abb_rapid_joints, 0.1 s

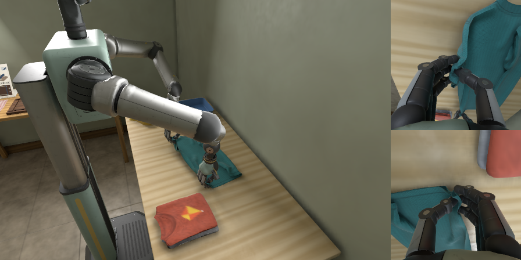R joints 72 29 -116 82 -55 -9 -41, 477 -187 38, -5 0 -100, -100 -8 5, 0, tips 0 -5 142, 23 5 144, 0 13 147, -23 5 144. L joints 77 30 -116 108 -61 -21 -9, 396 130 105, 0 -1 -100, 100 8 0, 1, tips 0 5 143, 23 -4 145, 0 -13 147, -23 -5 145. Torso joints 916. Base. Camera 149 -894 897, 29 77 -57, 94 -35 0
T_ROB_R: MoveAbsJ [71.7,28.8,-115.8,82.4,-55.3,-9.2,-40.8], vmax, fine, tool0;
T_ROB_R: g_MoveTo 0.0;
T_ROB_R: Set_thumb [0.0,-4.8,142.5];
T_ROB_R: Set_index [23.0,5.4,144.1];
T_ROB_R: Set_middle [0.0,12.7,146.8];
T_ROB_R: Set_ring [-23.0,4.8,144.2];
T_ROB_L: MoveAbsJ [77.3,29.6,-116.4,108.4,-61.2,-20.8,-9.1], vmax, fine, tool0;
T_ROB_L: g_MoveTo 0.7;
T_ROB_L: Set_thumb [0.0,4.9,142.7];
T_ROB_L: Set_index [23.0,-4.3,144.5];
T_ROB_L: Set_middle [0.0,-13.5,147.3];
T_ROB_L: Set_ring [-23.0,-4.7,144.6];
Set_torso [915.9];
Set_base [0.0,0.0,0.0];

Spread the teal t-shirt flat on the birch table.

T_ROB_R: MoveAbsJ [72.1,27.5,-115.5,79.7,-57.0,-5.9,-41.7], vmax, fine, tool0;
T_ROB_R: Set_thumb [0.0,1.6,139.2];
T_ROB_R: Set_index [23.0,5.2,143.6];
T_ROB_R: Set_middle [0.0,3.6,143.8];
T_ROB_R: Set_ring [-23.0,4.7,144.3];
T_ROB_L: MoveAbsJ [79.9,29.1,-116.2,105.2,-61.7,-16.1,-11.2], vmax, fine, tool0;
T_ROB_L: g_MoveTo 0.0;
T_ROB_L: Set_thumb [0.0,-1.9,139.2];
T_ROB_L: Set_index [23.0,-4.2,144.4];
T_ROB_L: Set_middle [0.0,-3.4,143.9];
T_ROB_L: Set_ring [-23.0,-4.1,144.6];
